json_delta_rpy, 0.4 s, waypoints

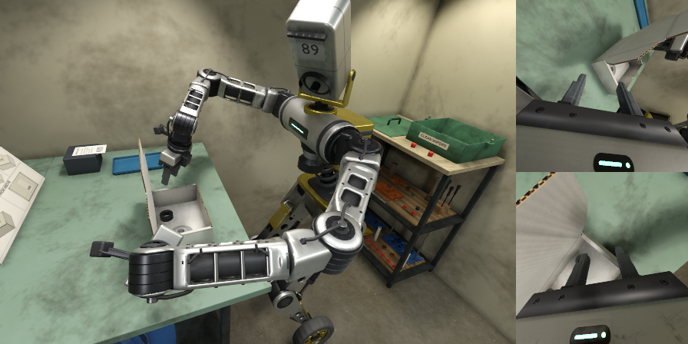R 504 -109 118, 27 -20 -94, -61 -80 0, 47. L 561 230 148, 1 -77 -64, -64 -50 59, 56. Base. Camera 530 660 599, -35 -78 -52, -93 37 7

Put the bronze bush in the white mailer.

{"right": {"position": {"x": -2.6, "y": -45.0, "z": -0.2}, "rotation": {"roll": -0.1, "pitch": -0.2, "yaw": -25.1}, "grip": 0.42}, "left": {"position": {"x": 0.0, "y": 0.0, "z": 0.2}}, "base": {"forward": 0.0, "left": 0.1, "turn_left": 0.0}}
